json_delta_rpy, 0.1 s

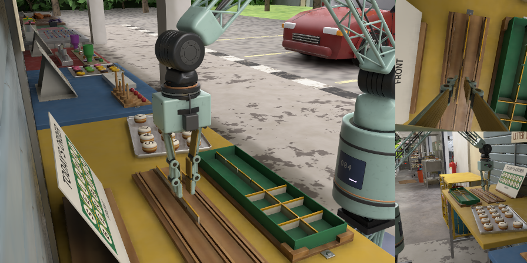R 883 145 65, -1 0 -100, -100 0 1, 20. Camera 1198 912 532, -39 -85 -36, -91 42 -1

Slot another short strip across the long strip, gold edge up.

{"arm": {"position": {"x": 0.0, "y": 0.2, "z": 0.0}}}
